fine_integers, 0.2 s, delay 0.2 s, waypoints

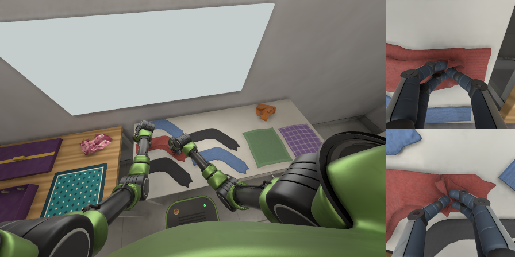R 493 29 821, 0 0 -100, -69 -72 0, 0, tips 0 -9 145, 12 5 146, -12 6 146. L 579 246 823, 0 0 -100, 5 100 0, 0, tips 0 0 144, 12 -16 143, -12 -9 149. Base. Head -11 57. Camera 102 -13 1700, 53 -10 -84, -19 -98 0
49281,2882,82104,-29115,11758,19,0,0,-935,14464,1151,546,14604,-1152,646,14602,57871,24576,82270,855,31391,19,0,0,-19,14365,1152,-1559,14320,-1152,-877,14882,0,0,0,-1883,9955

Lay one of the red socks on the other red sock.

48776,2368,81904,-29152,11783,-42,6661,0,-4391,14458,1151,4303,14536,-1151,4305,14545,57824,25400,81870,974,31274,-24,6069,0,4155,14510,1152,-3595,14638,-1151,-4247,14532,-56,36,-2,-1883,9955
